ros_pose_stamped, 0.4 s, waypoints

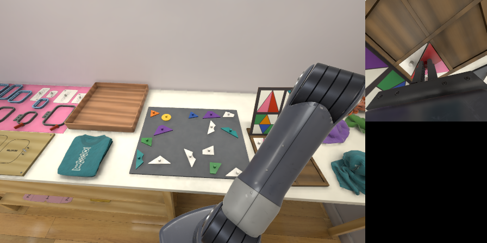R 327 -413 44, 0 0 -100, -80 60 0, 10. Base. Camera 17 130 690, 66 -19 -73, -28 -96 0
pose: {position: {x: 0.3266, y: -0.4132, z: 0.0440}, orientation: {x: 0.450, y: -0.893, z: 0.002, w: 0.001}}
gripper: {position: 0.0098}
base: {forward: 0.0000, left: 0.0000, turn_left: 0.000}

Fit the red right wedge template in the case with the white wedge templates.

pose: {position: {x: 0.3266, y: -0.4123, z: 0.0388}, orientation: {x: 0.449, y: -0.894, z: 0.002, w: 0.001}}
gripper: {position: 0.0002}
base: {forward: 0.0002, left: 0.0002, turn_left: 0.000}
